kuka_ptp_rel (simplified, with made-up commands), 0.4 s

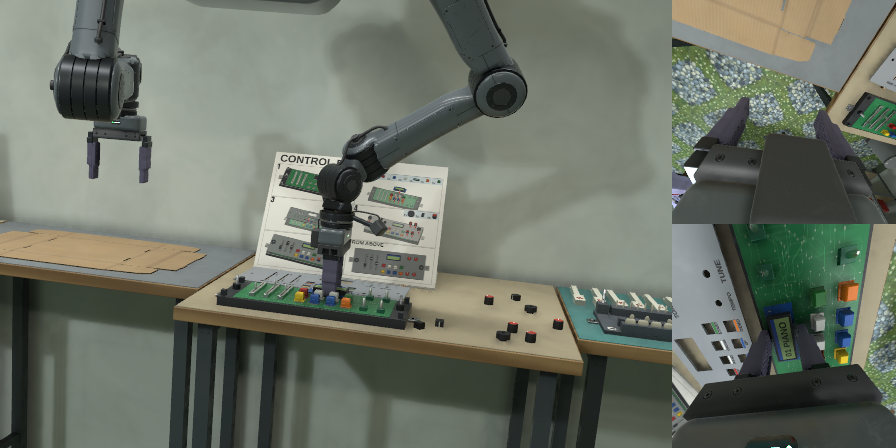R joints 30 39 -97 100 -43 -50 48, 193 -157 37, 0 0 -100, -99 12 0, 38. L joints -30 -5 10 130 5 -101 -16, 253 300 216, 0 0 -100, 0 -100 0, 94. Torso joints 656. Base. Camera -1247 -235 401, 99 5 -16, 7 -99 8

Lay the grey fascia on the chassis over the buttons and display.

R: PTP_REL {A1 1.62, A2 0.34, A3 3.43, A4 3.13, A5 -8.04, A6 -0.30, A7 5.75}
R: GRIP(77.8)
L: PTP_REL {A1 0.10, A2 0.02, A3 0.03, A4 -0.06, A5 0.00, A6 -0.02, A7 -0.02}
